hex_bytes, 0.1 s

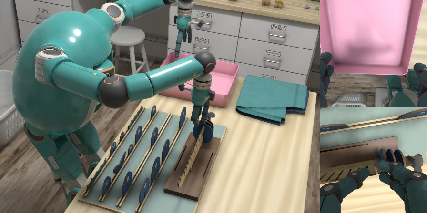R 167 911 1253, 1 100 7, 42 -7 91, 14, tips 0 -15 145, 12 15 147, -12 16 148. L 128 873 1727, 0 100 0, -34 0 -94, 126, tips 0 75 145, 12 -74 147, -12 -74 147. Base. Camera 1062, 2 57 82, 100 -4 0

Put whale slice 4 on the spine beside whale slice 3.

80E6FA7DE8077EF948E458008008008008008008007F47FB800800800800800800000800800800800800800800800800800800800
